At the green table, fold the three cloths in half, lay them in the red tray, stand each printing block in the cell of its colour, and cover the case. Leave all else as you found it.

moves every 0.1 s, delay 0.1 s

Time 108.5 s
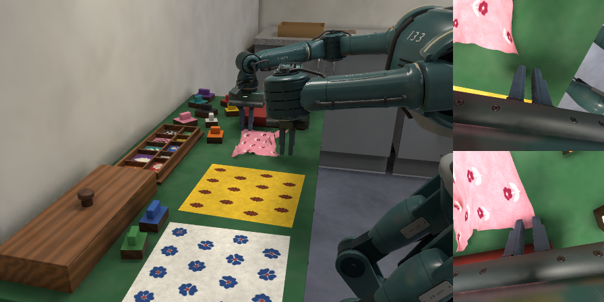C524 R513624582500600500403500524014e583561605 L536619522500600500597500477012e526557448

R500504501 L484498520
L485499519
L487499518
L490500514
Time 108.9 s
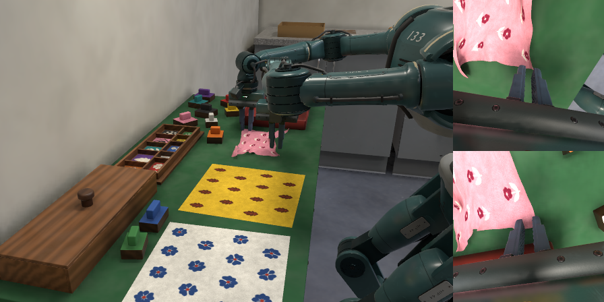C524 R513624582500600500403500524014e583561605 L531618529500600500597500477012e528557456

R500505501 L492503509
L495510506
R500506501 L497517503e502504504
L499519502
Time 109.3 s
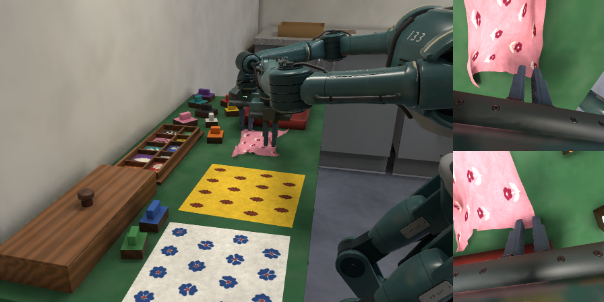C524 R513624582500600500403500524014e583561605 L526619535500600500597500477012e529557460

L499516501
L499510501
hold
R500507501
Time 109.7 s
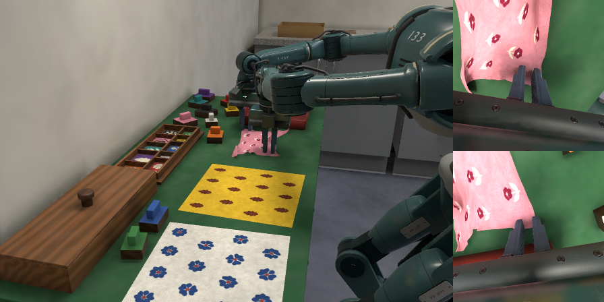C524 R513624582500600500403500524014e583561605 L526624535500600500597500477012e530559461

hold
hold
R500507501500500500500 L501506498
L503506495
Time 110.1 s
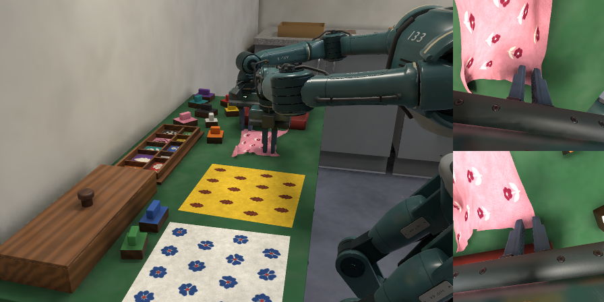C524 R513624582500600500403500524014e583561605 L526624535500600500597500477012e530559461

L506506491
L508506488
L509506487
L508507488
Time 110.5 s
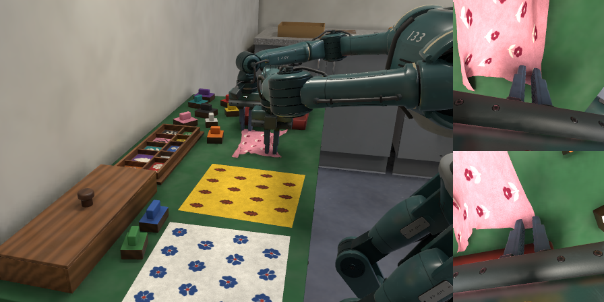C524 R513624582500600500403500524014e583561605 L527624533499600501597501477011e529559458

L508507489
L507507489
hold
hold
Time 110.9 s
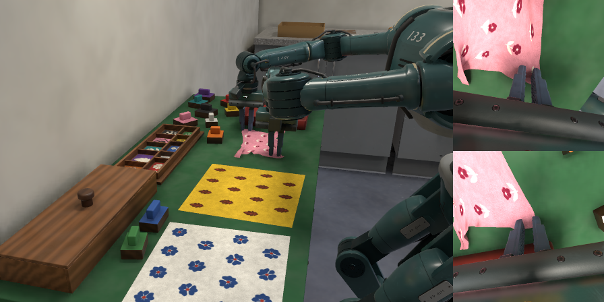C524 R513624582500600500403500524014e583561605 L530624530499600502597501477011e528559455

hold
hold
L504507493
L506507491
L507507489
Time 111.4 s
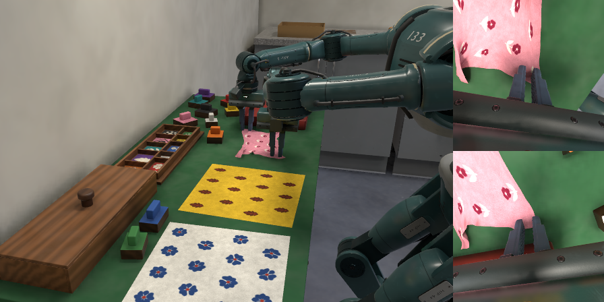C524 R513624582500600500403500524014e583561605 L531624529499600502597501477011e528559454

L507506489
L508506488
L508506488
L507506489498500499500
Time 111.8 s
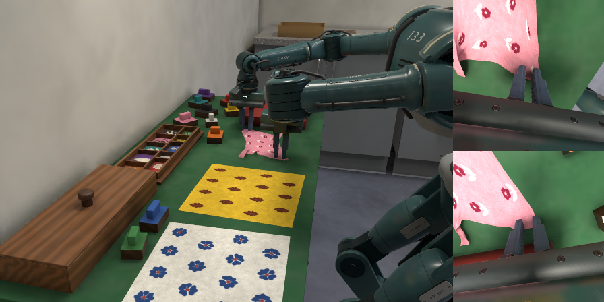C524 R513624582500600500403500524014e583561605 L534624526499600502597501477011e527559451

L506506491
L504506493
hold
hold
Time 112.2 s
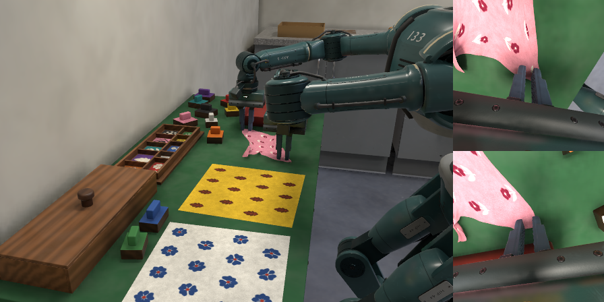C524 R513624582500600500403500524014e583561605 L535624524499600501597501477011e526559449

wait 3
L503506495
L504506493
L506506491
L506506490
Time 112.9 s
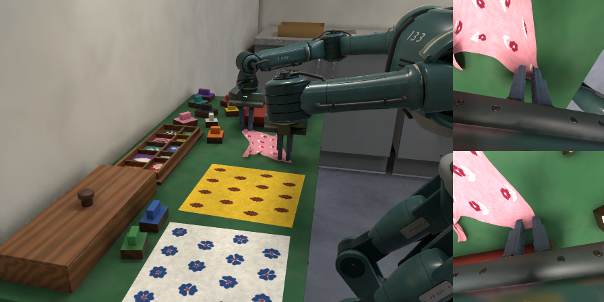C524 R513624582500600500403500524014e583561605 L536624523499600501597501477011e526559449

L507506490
L506506490
L506506490
L505506491
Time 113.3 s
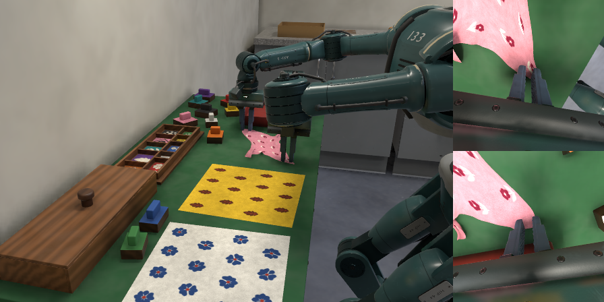C524 R513624582500600500403500524014e583561605 L538624520499600501597501477011e526559446

hold
L503506496
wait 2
R500500501 L502500496
R500494501500500500503 L501494497499500499504
